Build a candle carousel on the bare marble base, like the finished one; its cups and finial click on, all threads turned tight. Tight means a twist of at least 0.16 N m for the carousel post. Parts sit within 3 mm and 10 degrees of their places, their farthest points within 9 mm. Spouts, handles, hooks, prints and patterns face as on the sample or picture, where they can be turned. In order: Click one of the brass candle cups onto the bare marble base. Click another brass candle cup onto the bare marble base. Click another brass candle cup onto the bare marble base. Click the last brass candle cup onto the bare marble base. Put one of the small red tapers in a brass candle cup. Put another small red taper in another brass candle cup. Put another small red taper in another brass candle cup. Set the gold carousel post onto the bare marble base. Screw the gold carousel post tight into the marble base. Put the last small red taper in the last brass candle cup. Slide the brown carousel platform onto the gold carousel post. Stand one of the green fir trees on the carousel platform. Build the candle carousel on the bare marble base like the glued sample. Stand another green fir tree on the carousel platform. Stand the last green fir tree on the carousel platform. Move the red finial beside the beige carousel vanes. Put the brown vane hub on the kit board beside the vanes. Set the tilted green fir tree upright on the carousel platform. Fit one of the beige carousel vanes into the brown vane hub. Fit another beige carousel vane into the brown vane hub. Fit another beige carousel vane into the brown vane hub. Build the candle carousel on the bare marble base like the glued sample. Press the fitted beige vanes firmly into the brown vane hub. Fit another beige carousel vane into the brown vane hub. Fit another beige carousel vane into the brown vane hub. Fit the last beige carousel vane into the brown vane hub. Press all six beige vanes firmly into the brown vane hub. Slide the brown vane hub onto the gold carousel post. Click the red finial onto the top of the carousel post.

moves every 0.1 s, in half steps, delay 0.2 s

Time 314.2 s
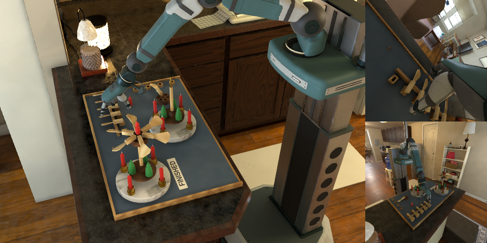C540 R433753572500598522405507470062t515494624i515600625m507543574e522637573

R497510496
R498504499
R500502500
hold
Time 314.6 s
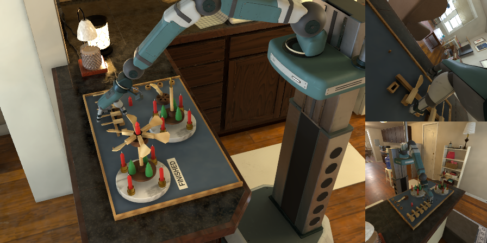C540 R430757568499598522405506468062t515494624i515600625m507543574e520641572

hold
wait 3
R500504500
R500512500
R500522500
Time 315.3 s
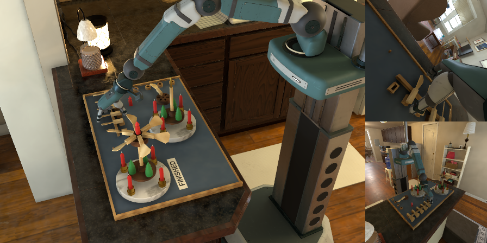C540 R430757568499598522405506468062t515494624i515600625m507543574e520642572

R500526500
R500522500501500503500
R500514500
hold
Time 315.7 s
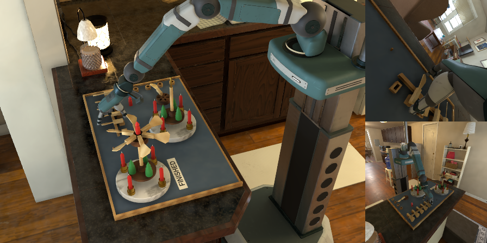C540 R430761568499598521405506468062t515494624i515600625m507543574e520645572

R499500502500500500500
Rt500505500i500495500
hold
Rt500504500i500496500
hold
